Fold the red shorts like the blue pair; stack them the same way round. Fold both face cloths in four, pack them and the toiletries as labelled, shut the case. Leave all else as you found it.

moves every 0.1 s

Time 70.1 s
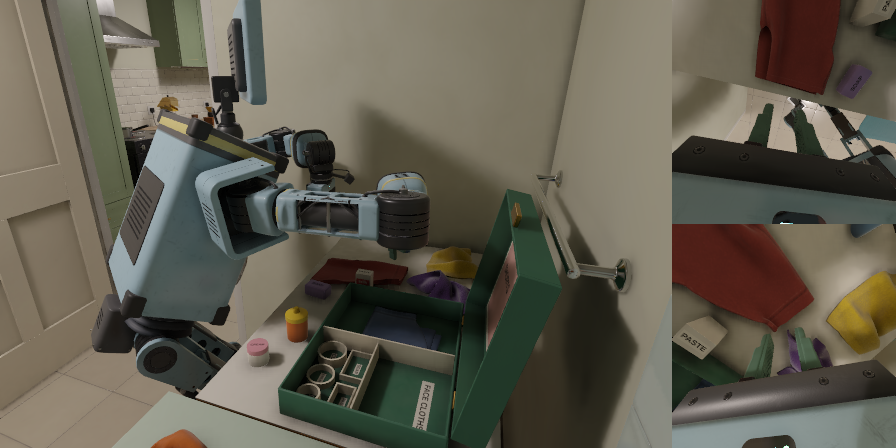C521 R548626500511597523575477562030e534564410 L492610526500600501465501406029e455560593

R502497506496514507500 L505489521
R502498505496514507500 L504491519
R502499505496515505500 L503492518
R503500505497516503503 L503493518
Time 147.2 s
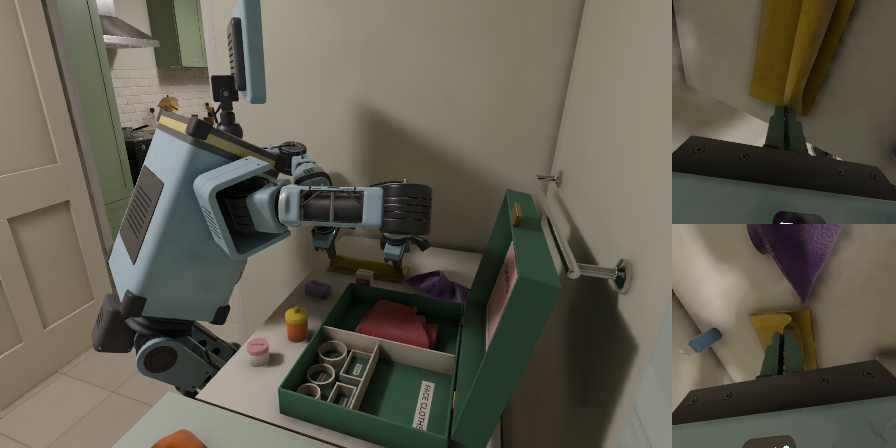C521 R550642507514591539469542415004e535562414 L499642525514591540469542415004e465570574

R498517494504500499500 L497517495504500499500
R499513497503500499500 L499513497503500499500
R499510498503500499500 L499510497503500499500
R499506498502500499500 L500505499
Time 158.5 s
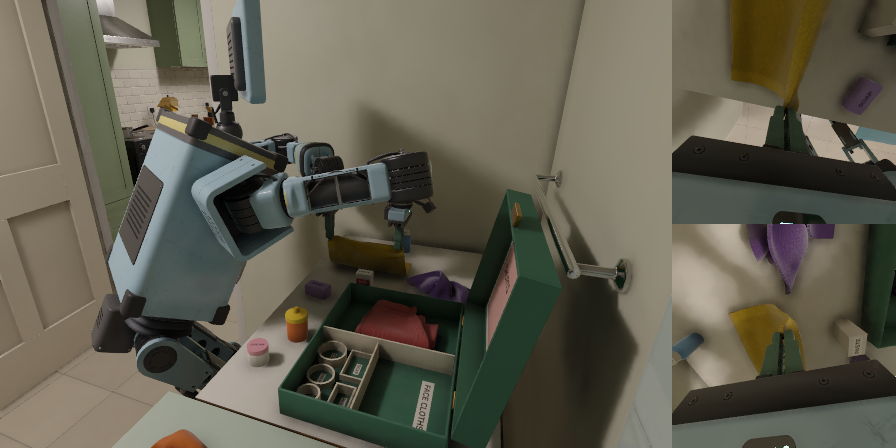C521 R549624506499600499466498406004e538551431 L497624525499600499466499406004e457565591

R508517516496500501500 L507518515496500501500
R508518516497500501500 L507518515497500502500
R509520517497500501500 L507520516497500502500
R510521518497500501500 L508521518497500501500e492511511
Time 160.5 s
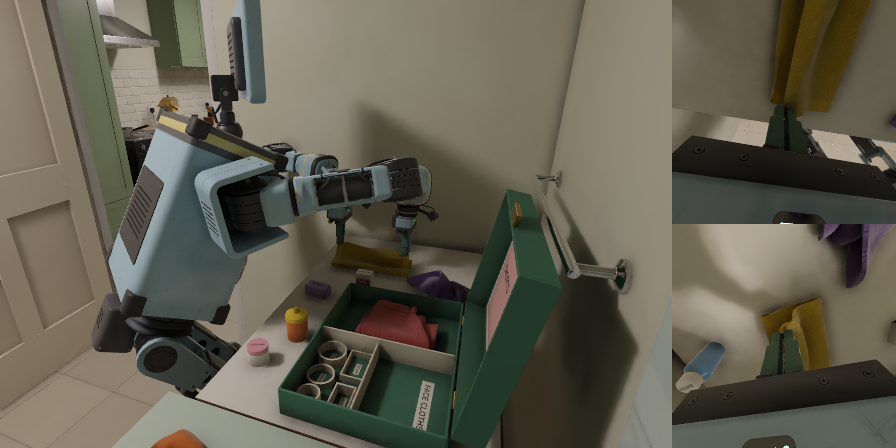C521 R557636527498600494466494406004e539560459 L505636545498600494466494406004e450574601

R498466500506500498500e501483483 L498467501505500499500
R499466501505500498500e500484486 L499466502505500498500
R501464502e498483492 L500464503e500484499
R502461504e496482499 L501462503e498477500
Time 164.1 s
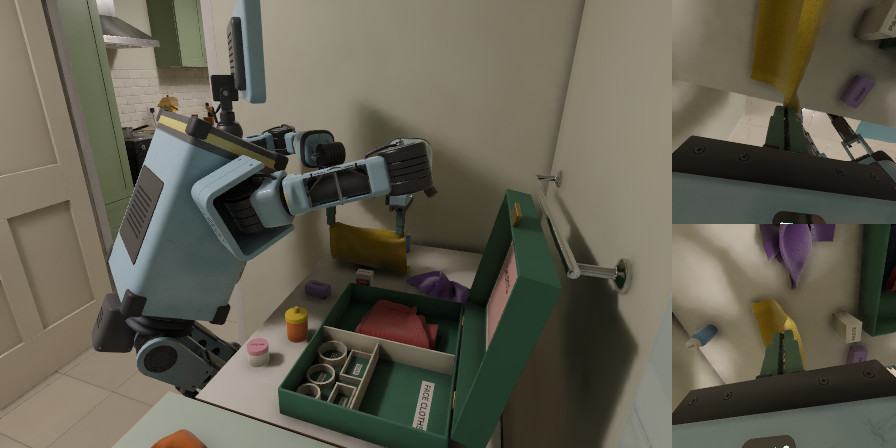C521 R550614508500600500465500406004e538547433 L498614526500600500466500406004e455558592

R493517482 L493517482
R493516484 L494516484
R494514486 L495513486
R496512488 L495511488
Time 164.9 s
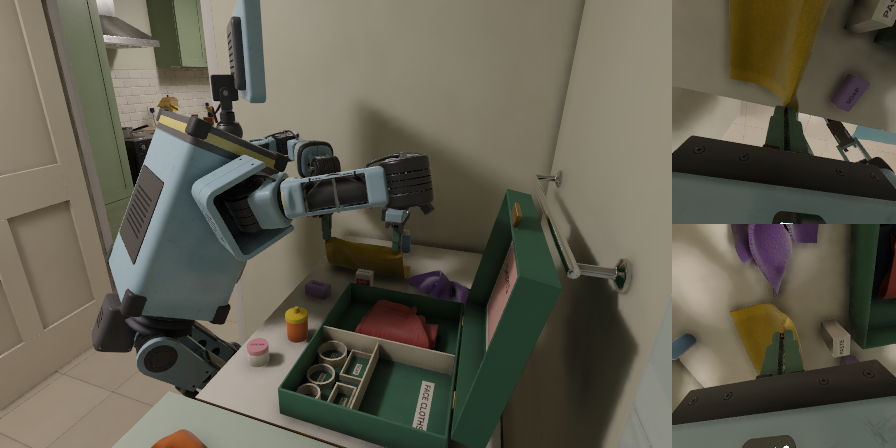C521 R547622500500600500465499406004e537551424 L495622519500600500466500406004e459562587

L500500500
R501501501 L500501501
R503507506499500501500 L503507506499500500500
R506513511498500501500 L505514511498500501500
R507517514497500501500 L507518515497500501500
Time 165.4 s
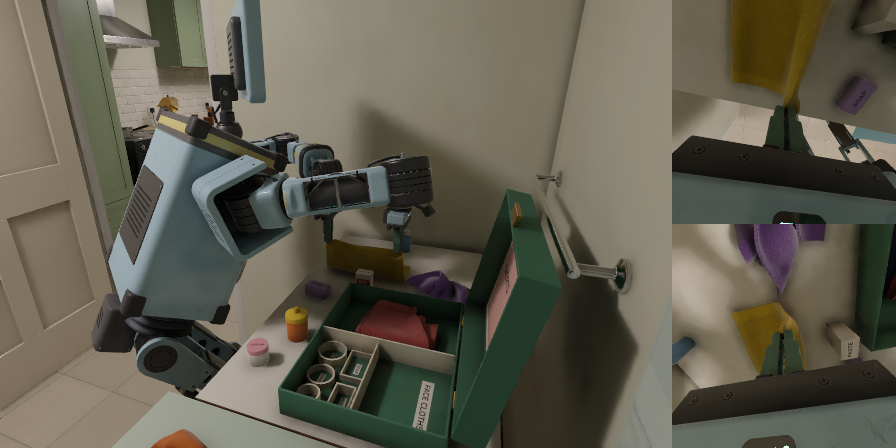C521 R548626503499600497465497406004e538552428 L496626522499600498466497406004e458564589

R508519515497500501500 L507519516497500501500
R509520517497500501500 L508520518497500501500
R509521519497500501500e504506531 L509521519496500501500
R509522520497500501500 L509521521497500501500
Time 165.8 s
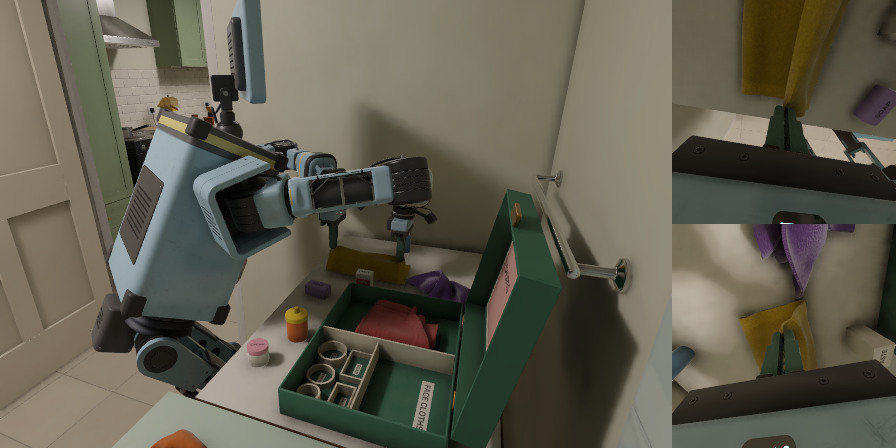C521 R552635511496600492466492406004e540555440 L500635530497600492466492406004e455571594

R510520519497500500500 L508521520497500501500
R508518516498500500500 L508518517498500501500
R507516514498500500500 L506516514498500501500
R506515513 L505514513
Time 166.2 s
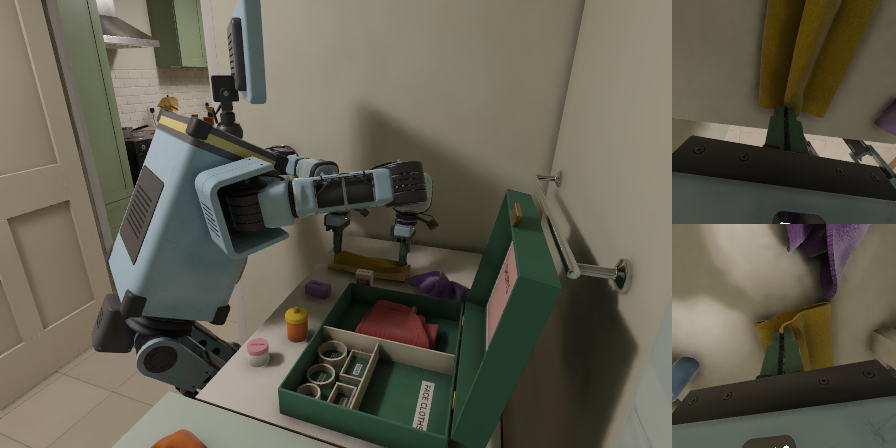C521 R555643518496599489466488407004e540560452 L503643537496599489466488407004e452576598

R505513512499500500500 L504514512499500501500
R504511510499500501500 L504512510499500501500
R504510507499500500500 L503510508499500500500
R502506504499500500500 L501505505499500500500
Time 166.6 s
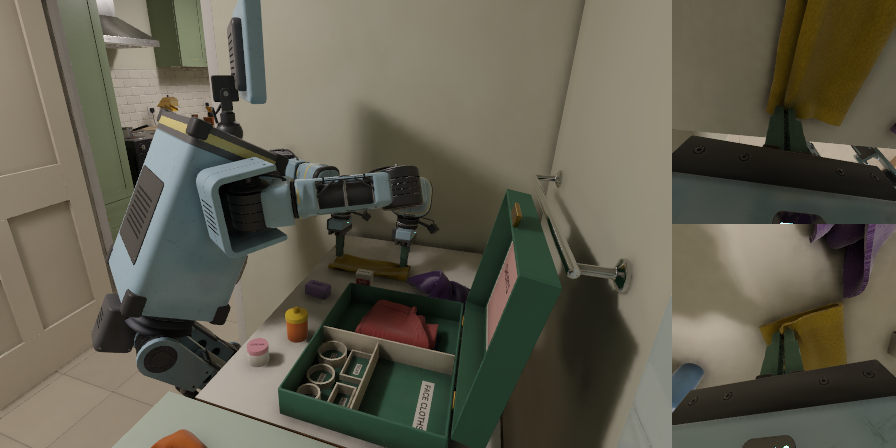C521 R556648522495599487466486407004e540564459 L505647541495599487466486407004e451580599

hold
L500500500
hold
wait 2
R502499503 L501499503
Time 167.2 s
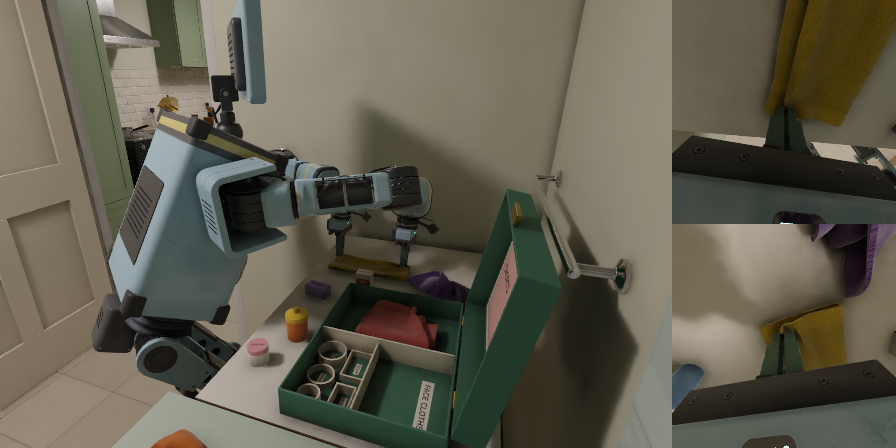C521 R556648522495599487466486407004e540565459 L505647541495599487466486407004e451580599

R503499505500500500520 L502498505500500500520
R502499504
hold
hold
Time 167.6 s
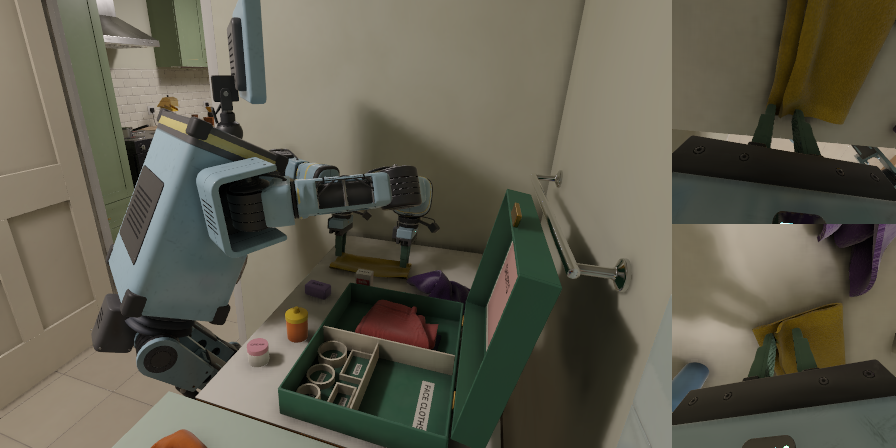C521 R557647524494599487466486407024e539565461 L505647543495599487466486407024e450580599

hold
hold
hold
R501491502 L501492502
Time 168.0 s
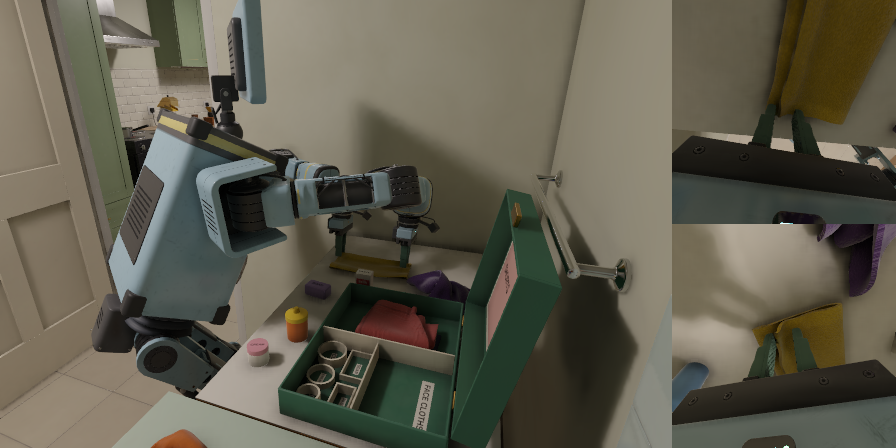C521 R557647524494599487466486407024e539565461 L505647543495599487466486407024e450580599

R502482504 L501485503
R501479504 L501481503
R500482503 L501482503
R501484502 L501480503
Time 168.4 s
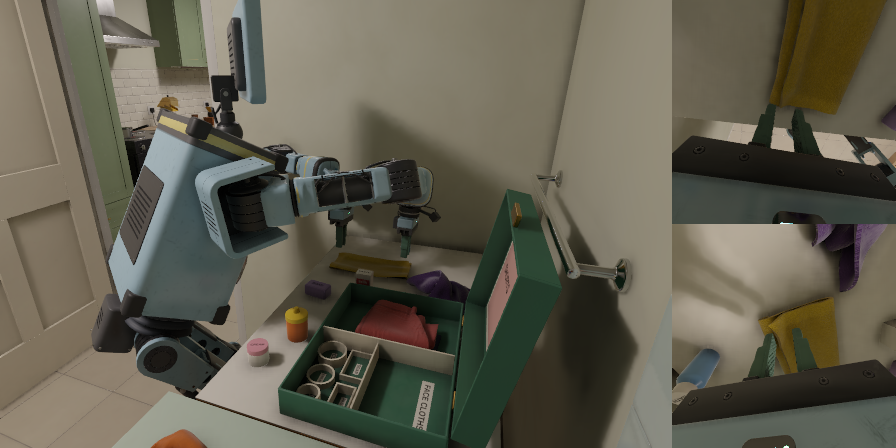C521 R558638525495599487466486407024e539561461 L506639544495599487466486407024e450576600

R501486501500498500503 L500480503500500500503
R500488500501493500500 L499478503502500499500
R500490499503487499500 L498476504504500499500e499480502
R500491497504485499500 L495474505504500499500
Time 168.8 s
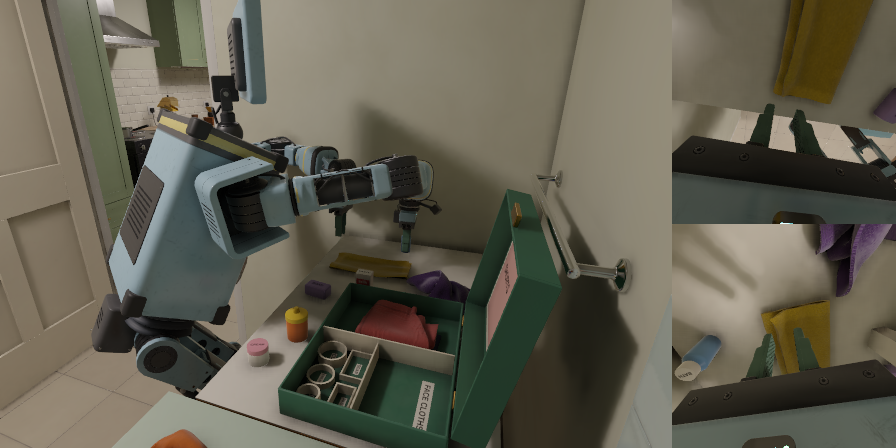C521 R558633525497599489479489403027e539559459 L505629546497600491466490407027e449569602

R499491496504484500503 L493473505504500499500
R499492495504484500500 L492473505504500498500
R499493494504484500500e501494487 L491475506504500498503
R498494493504484500500 L492478506504500499500
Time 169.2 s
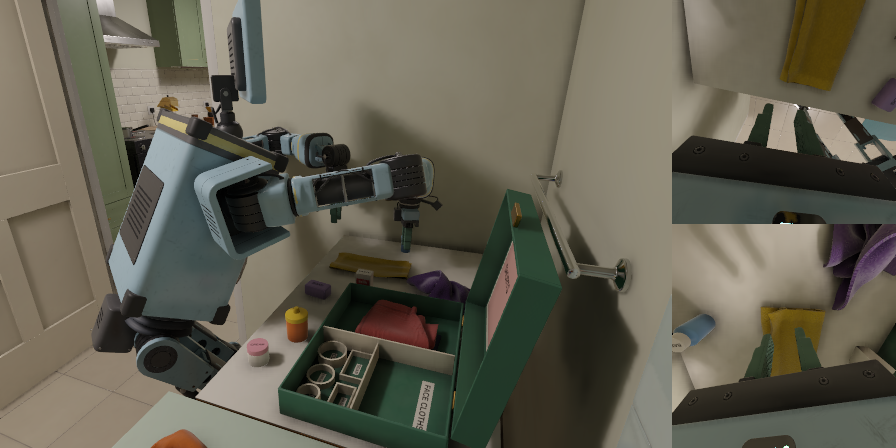C521 R558630523499600495503495400030e540557453 L502617548499600497466497406030e447561604

R498495494504484500504 L493481504504500499500
R498498494503485500500 L494485503503500500500
R499497495504484499500 L495486502
R499499496503483500500 L496487502500500500500
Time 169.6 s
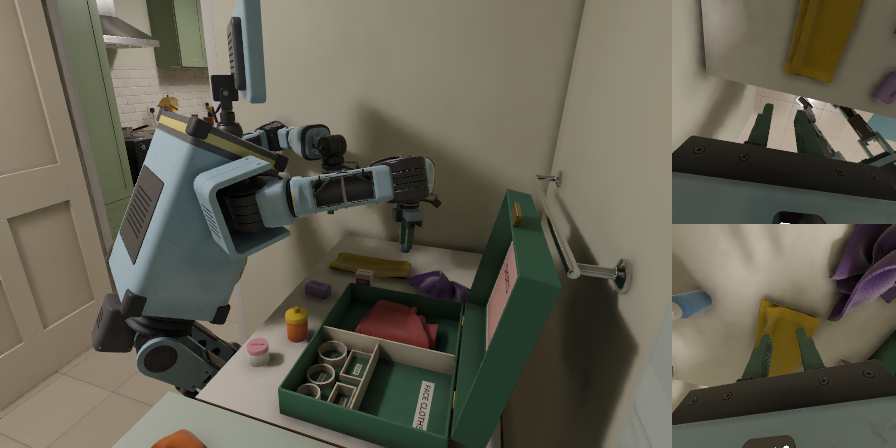C521 R557628520500600500527500404034e540556447 L499610549500600500466500406030e445556604

R499500496501483500500 L496488502
R498500496500483500500 L496489501
R498500496500483500503 L496490501
R499501495500482500500 L496491501
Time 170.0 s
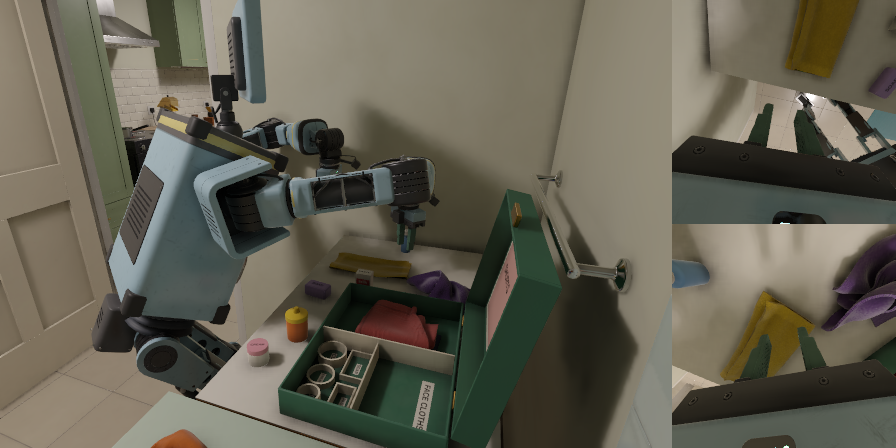C521 R556628518499600500552500414037e540557444 L497605550500600500466500406030e444554605

R499501496500482500500 L496491500
R499501497500482500500 L497492500
R499501497500482500500e500499498 L497493500
R499501496500483500500 L497494500
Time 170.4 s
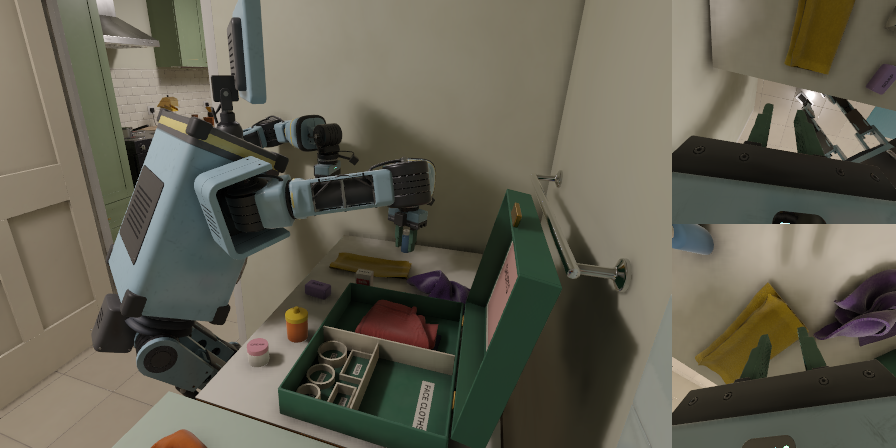C521 R556629517499600500573500432037e540557443 L496602550500600500466500406030e443552606

R499501497500483499503 L498495500
R499501497501482499500 L499496499
R499502497500483500500 L499498499
R499502498500490500500
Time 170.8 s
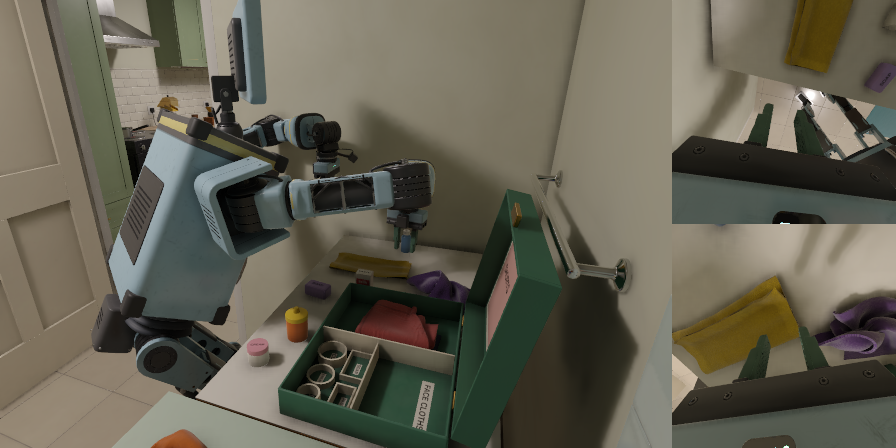C521 R555630515500600500588500452040e540558441 L495601550500600500466500406030e443551606

hold
hold
hold
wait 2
R501511501500498501500
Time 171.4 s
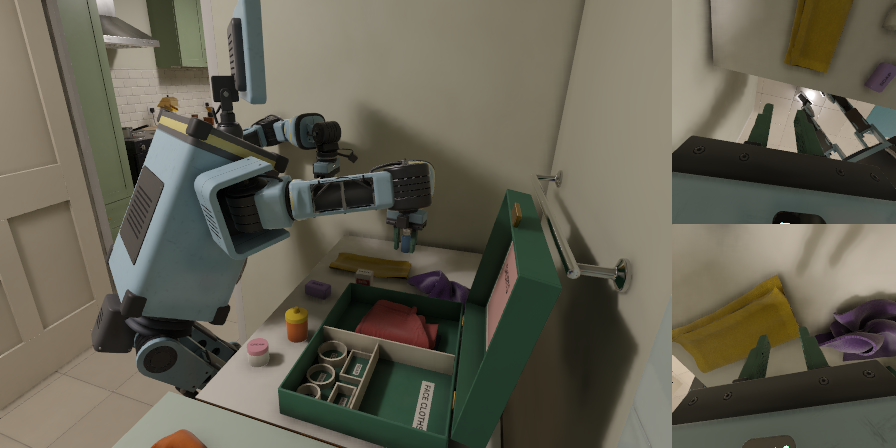C521 R555630516500600500588500453040e540558441 L495601550500600500466500406030e443551606

R502523502501496502500
R503527502501496502500
R502524502501496502497e501511506 L500500499
R501521501501495502497e500507504
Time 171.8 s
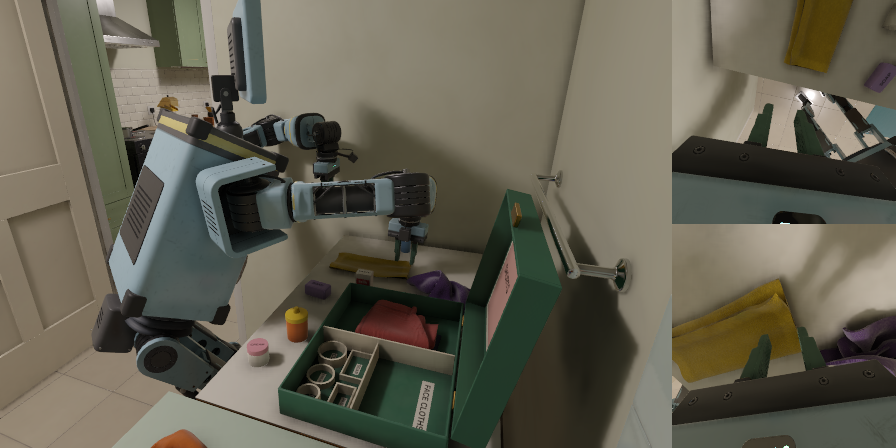C521 R556641517496600501591504459037e541564443 L495600549500600500466500406030e443551606

R500519501501496502500e500508502
R500517500501498501500
R500515500
R501512500
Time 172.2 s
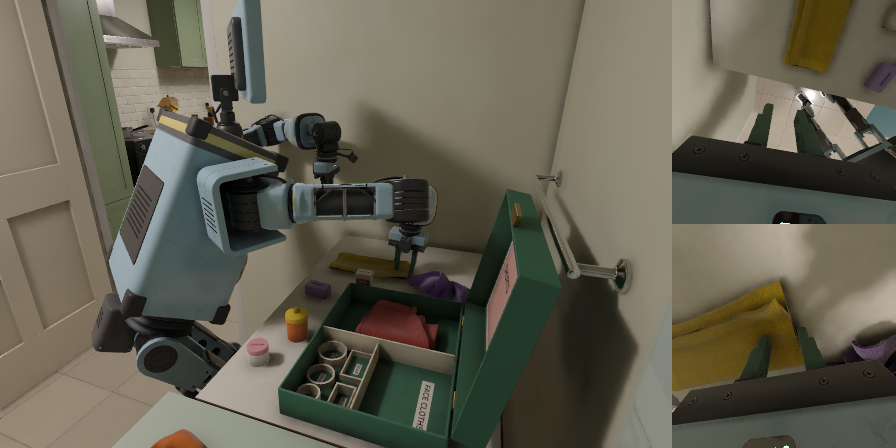C521 R556648517495600502592506462037e541567444 L495601549500600500466500406030e443551606

R500511500
hold
hold
hold
R500504499499500500490
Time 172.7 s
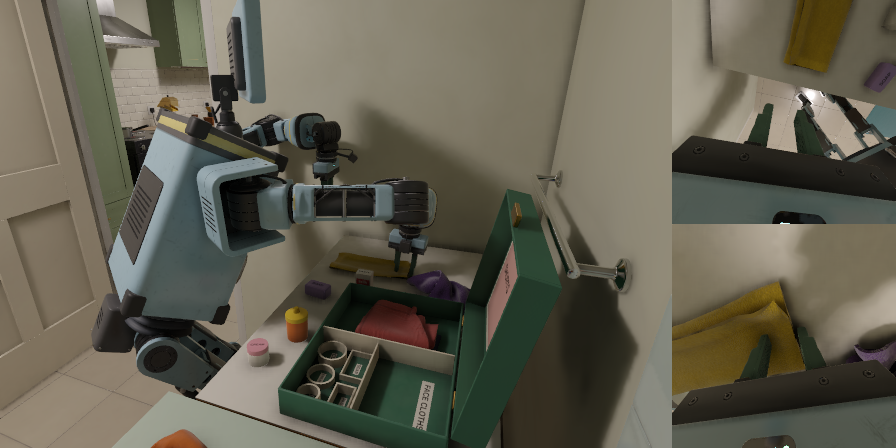C521 R556650517495600502592506462037e541568444 L495601549500600500466500406030e443551606

R500504499499500500490
R500503500499500500490
R500504499499500500497
hold
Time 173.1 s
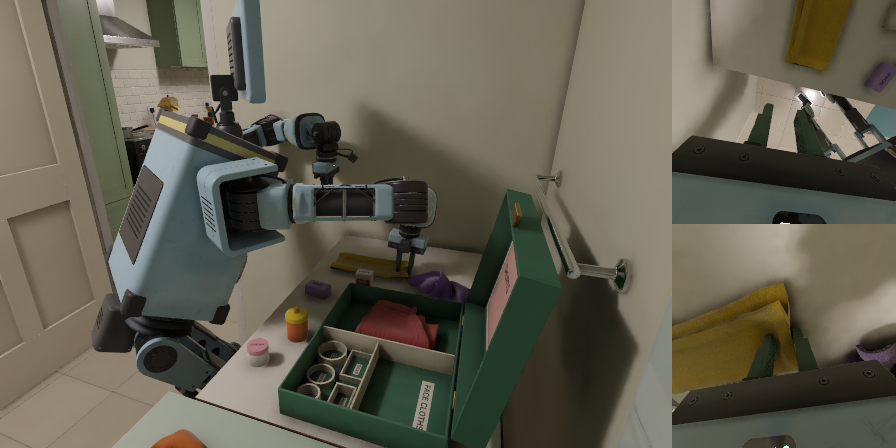C521 R556650517494600502592506462025e541568445 L495601549500600500466500406030e443551606

R501504499500500499500
R501504498500500499490
R501504498499500499490
R501504498499500500497
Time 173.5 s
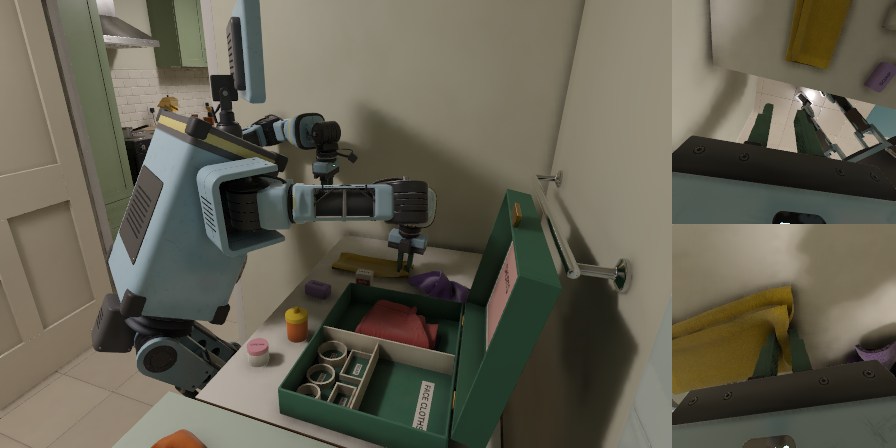C521 R556649517495600502593506463016e541568444 L495601549500600500466500406030e443551606

hold
hold
hold
R501504499499500499493
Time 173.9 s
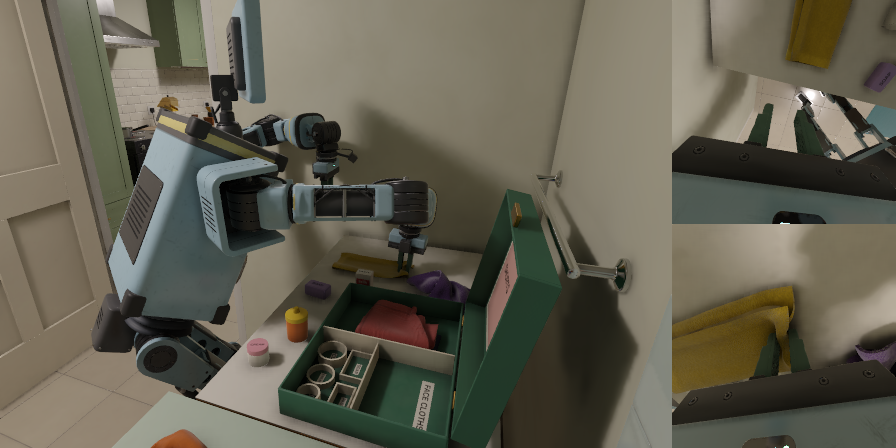C521 R556649517494600502593506463010e541568444 L495601549500600500466500406030e443551606

R501504499499500499493
hold
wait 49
R499496499499500499500
R499488500499499498500
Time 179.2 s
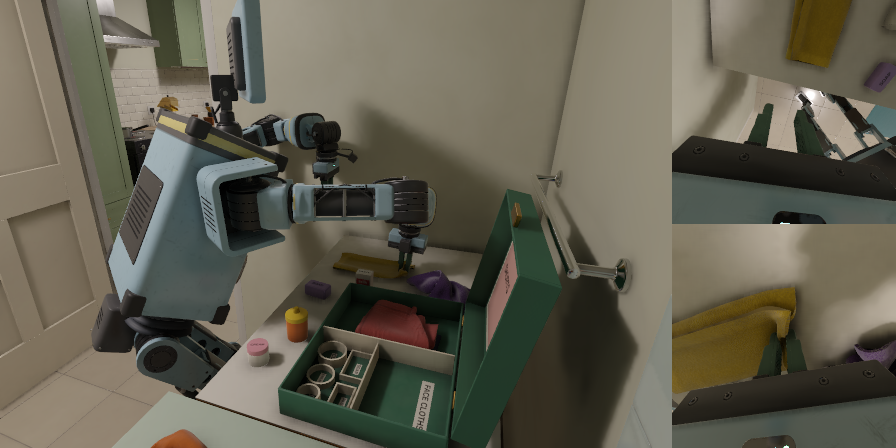C521 R556649517495600502593505463009e541568444 L495601549500600500466500406030e443551606

R498481501499498498500
R498477501499498498500
R497476502499499498500
R497476502499498498500
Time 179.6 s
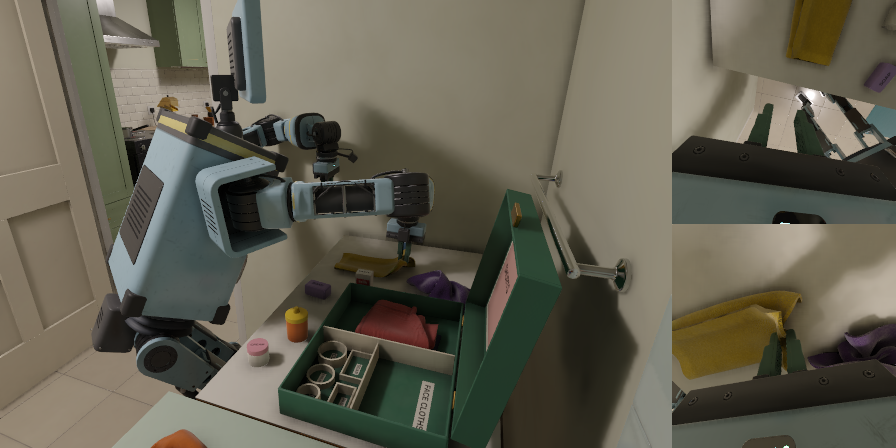C521 R555640517498600500594502465009e541563444 L495601549500600500466500406030e443551606

R497474503500494499500
R496472503500489499500
R495470502500487500500e498483499
R495468503500487500500
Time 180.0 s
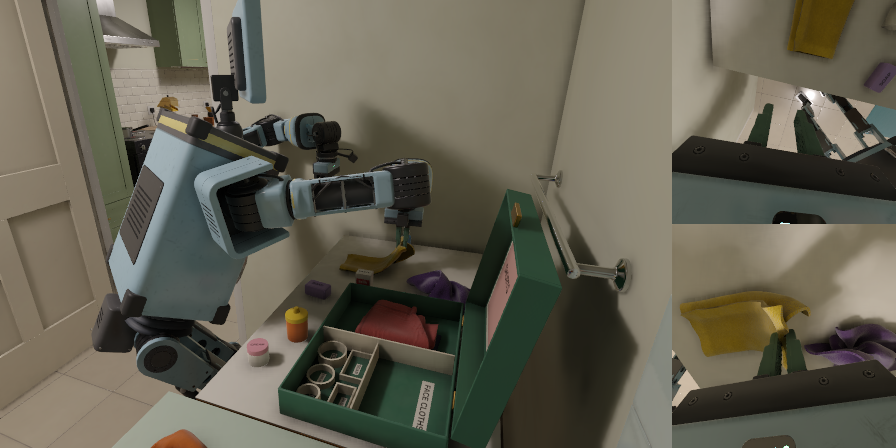C521 R553627518500600500598500478008e540557443 L495601549500600500466500406030e443551606

R494466503500487500500
R494466503500487500500
R495467503500487500500
R495468503500487500500
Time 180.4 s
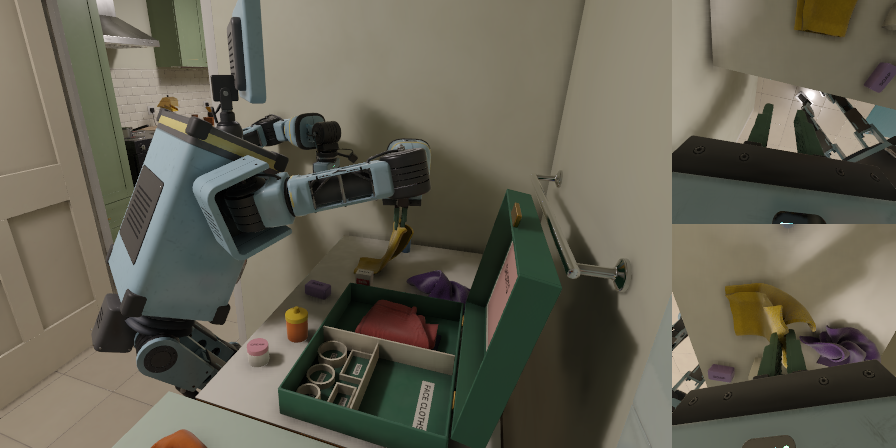C521 R551612520500600500600500498008e539551443 L495601549500600500466500406030e443551606

R496469502500488500500
R498470501500487500500
R499471501500485500500
R500473500500483500500e497489502
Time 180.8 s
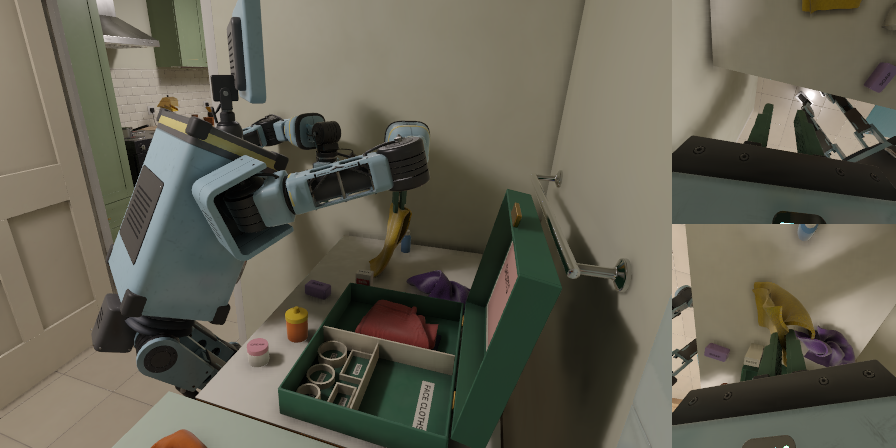C521 R550599520500600500598500518008e538546443 L495601549500600500466500406030e443551606

R500474500500482500500e496487501
R501474500500482500500
R501475499500482500500
R501477499500482500500
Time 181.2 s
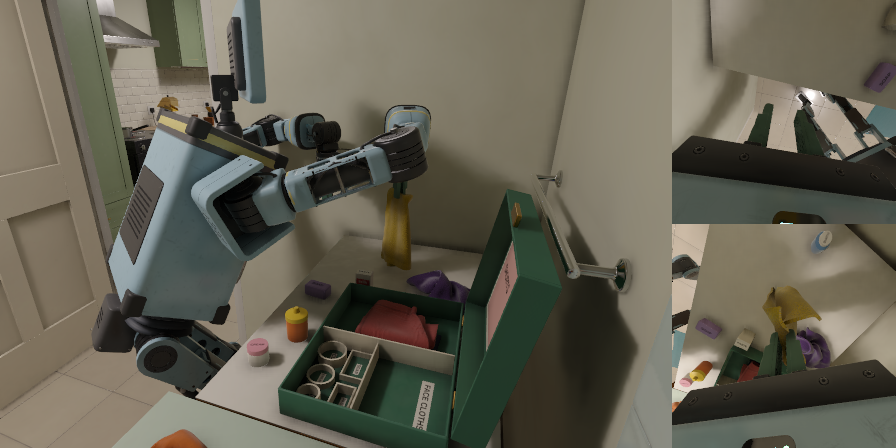C521 R550587520500600500590500544008e537542444 L495601549500600500466500406030e443551606

R501477499500482500500
R501477498500482500500
R502477498500482500500
R503478498500482499500
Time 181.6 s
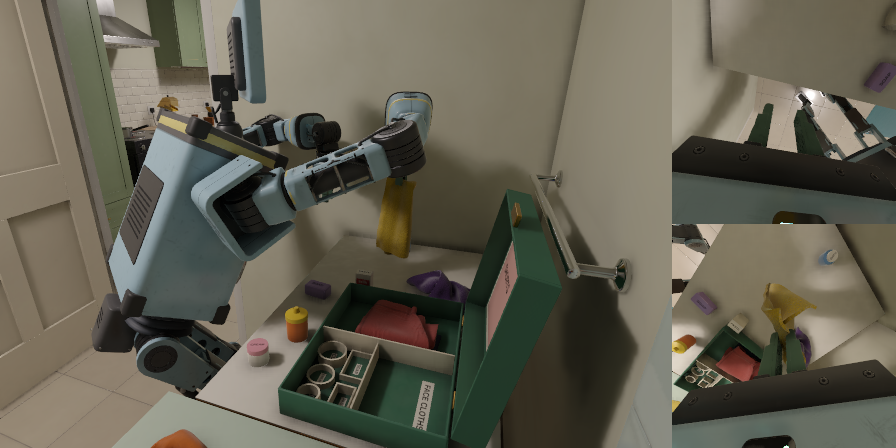C521 R550577519499600500574501567008e536539445 L495601549500600500466500406030e443551606

R504479497500483499500
R504482497500484500500
R502489498500490500500
R501496500500496500500
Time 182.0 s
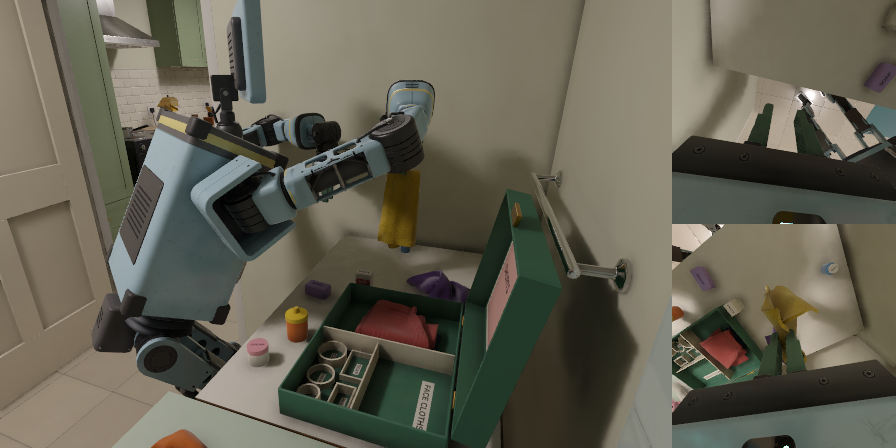C521 R552570518500600500558500581008e535537445 L495601549500600500466500406030e443551606

R500500500
hold
hold
hold
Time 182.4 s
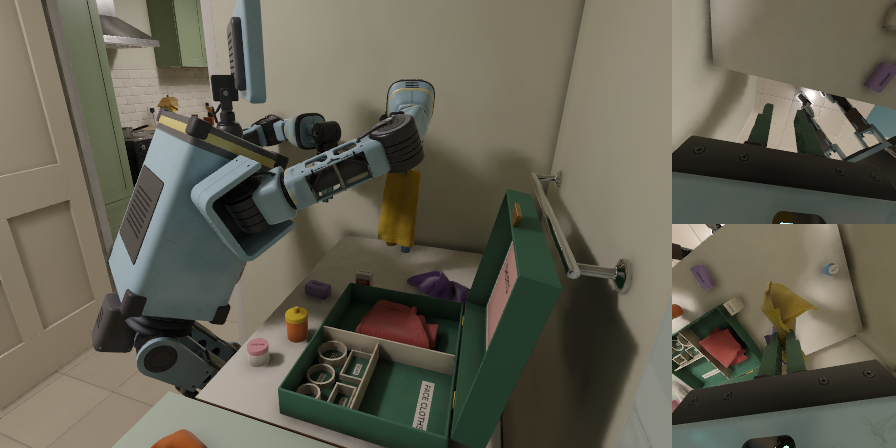C521 R552570518500600500557500582008e535537445 L495601549500600500466500406030e443551606

hold
hold
hold
hold
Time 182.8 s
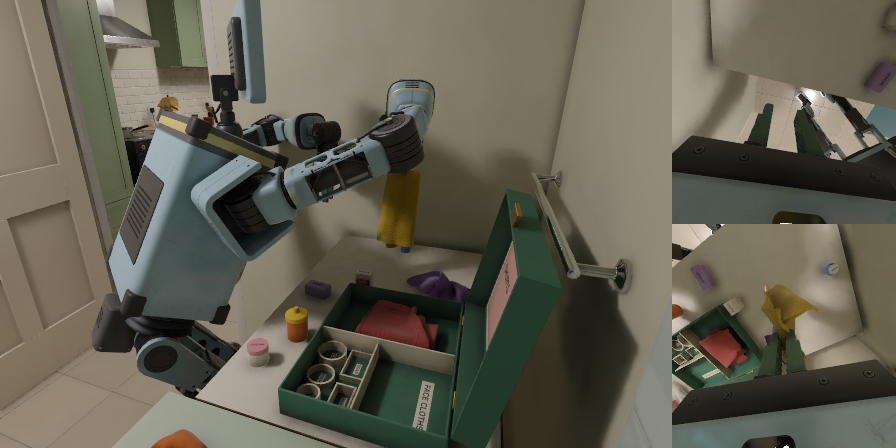C521 R552570518500600500557500582008e535537445 L495601549500600500466500406030e443551606

hold
hold
hold
hold
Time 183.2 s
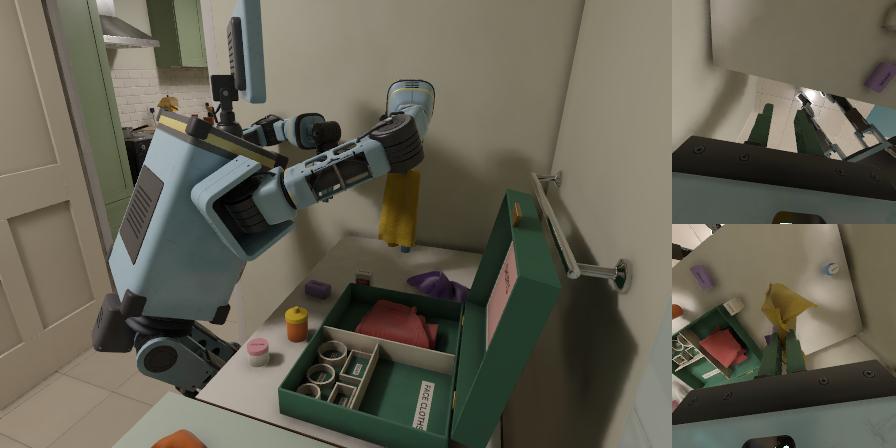C521 R552570518500600500558500582008e535537445 L495601549500600500466500406030e443551606

hold
hold
hold
hold
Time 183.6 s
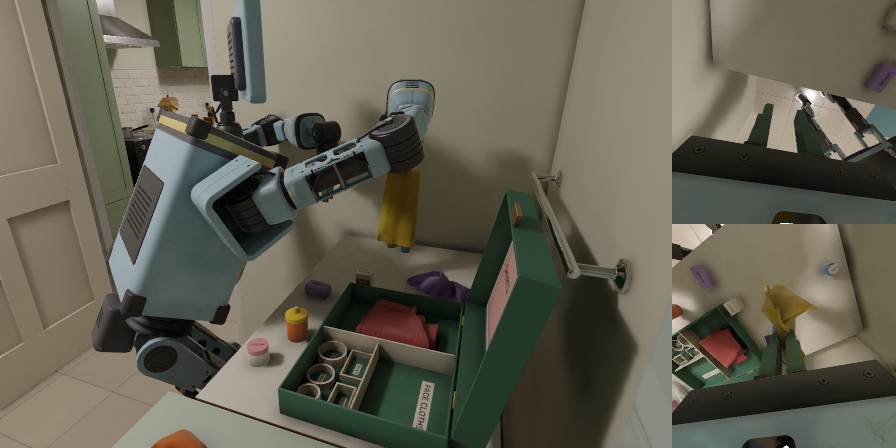C521 R552570518500600500558500582008e535537445 L495601549500600500466500406030e443551606

hold
hold
hold
hold
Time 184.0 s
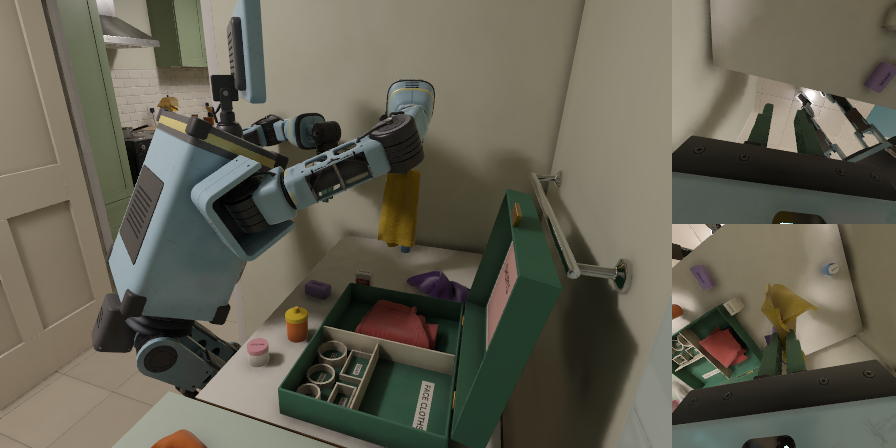C521 R552570518500600500558500582008e535537445 L495601549500600500466500406030e443551606

hold
hold
hold
hold
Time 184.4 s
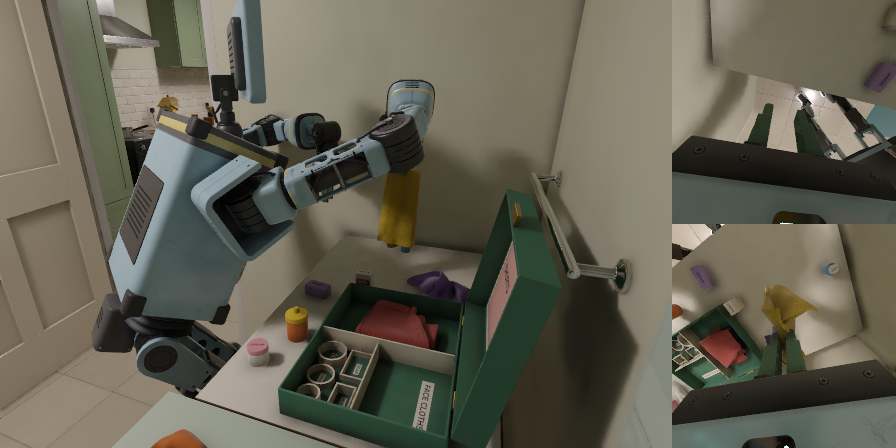C521 R552570518500600500558500582008e535537445 L495601549500600500466500406030e443551606

hold
hold
hold
hold
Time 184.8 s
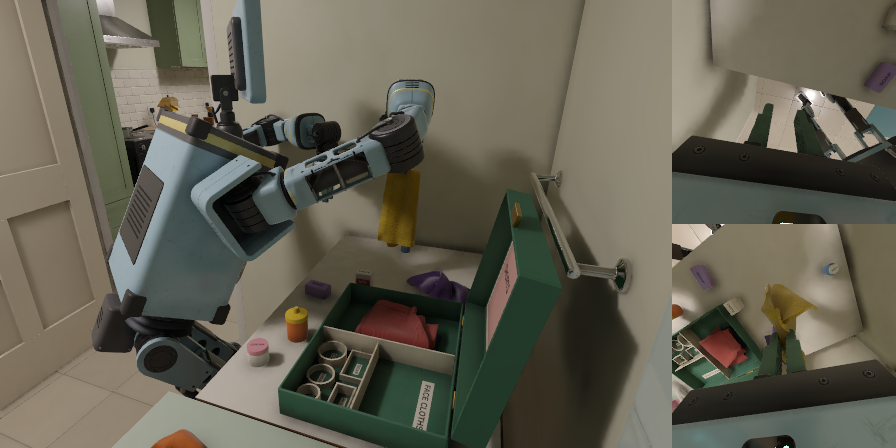C521 R552570518500600500558500582008e535537445 L495601549500600500466500406030e443551606

hold
hold
hold
R502498500500493500500
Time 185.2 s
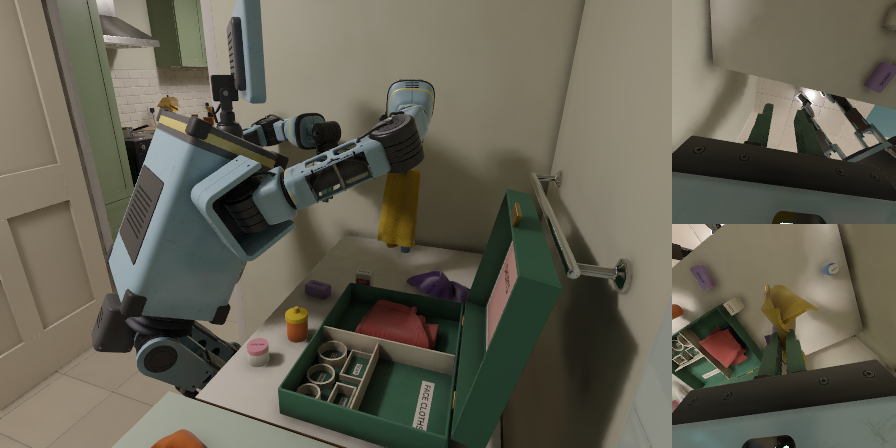C521 R552570518500600500558500582008e535537445 L495601549500600500466500406030e443551606

R504496500500486500500
R505495499500484500500
R505495499500484500500e498496501
R504495500500484500500e498497501
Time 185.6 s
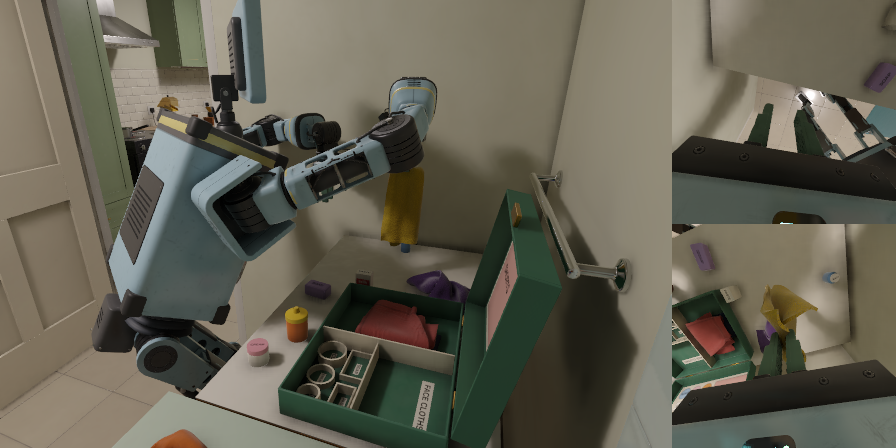C521 R554568518499600500538501593007e535536446 L495601549500600500466500406030e443551606

R504495500500484499500
R505495499500484499500
R505495499500484500500
R505495500500484500500
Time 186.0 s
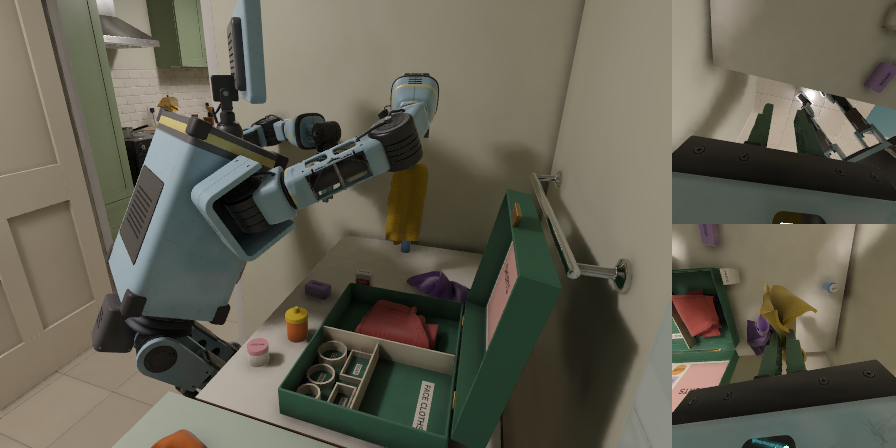C521 R556566518500600500514500599007e534536447 L495601549500600500466500406030e443551606

R504496500500485500500
R503498500500491500500
hold
R500500500
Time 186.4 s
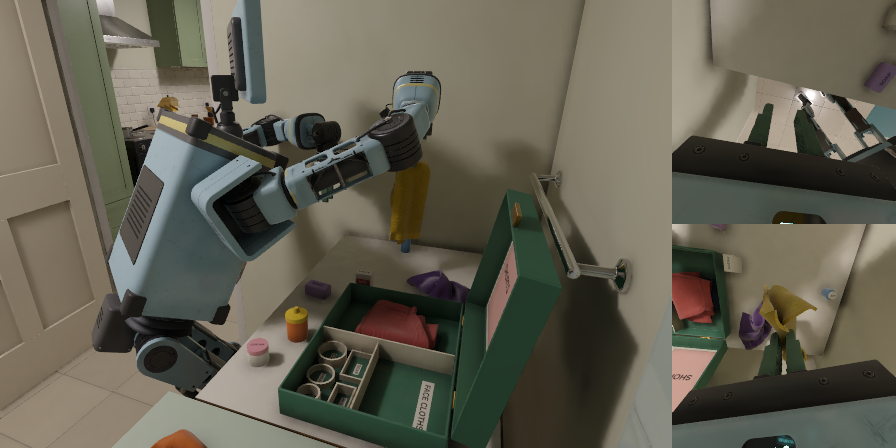C521 R557565518500600500500500600007e535536448 L495601549500600500466500406030e443551606

hold
hold
hold
B500500496
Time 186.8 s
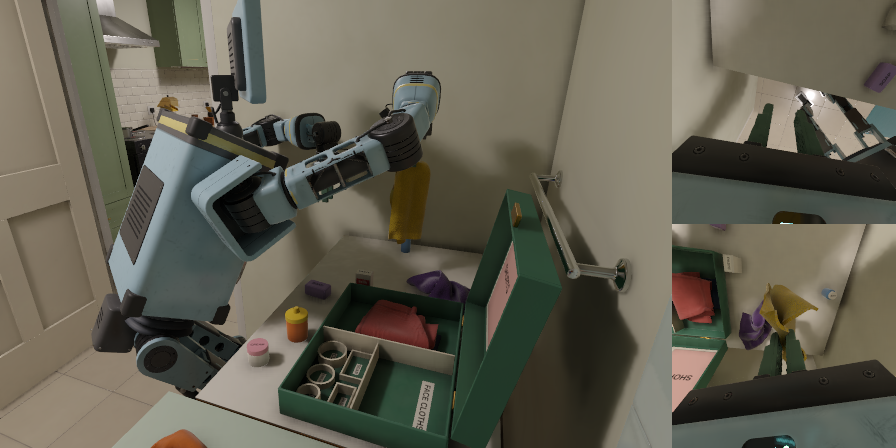C521 R557565518500600500500500600007e535536448 L495601549500600500466500406030e443551606

B500500487
B500500476
L500500500 B500500465
B500500455
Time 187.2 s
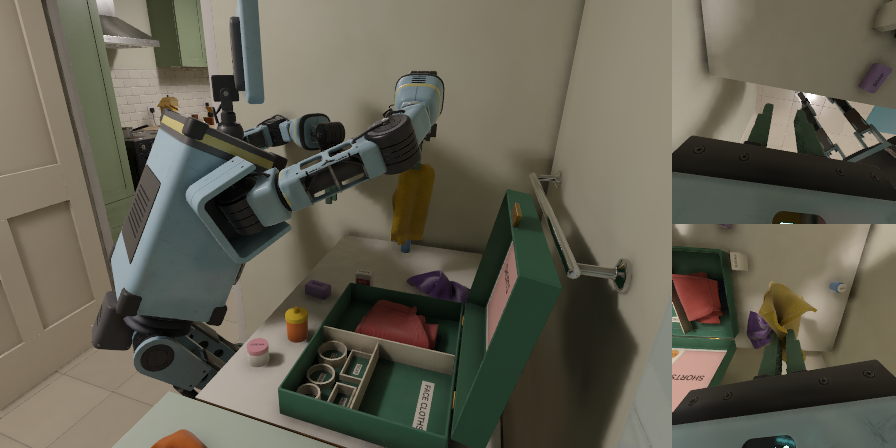C521 R559565508500600500507500600007e532536440 L499601544500600500460500409030e451551603

B500500445
B500500437
B500500432
B500500427
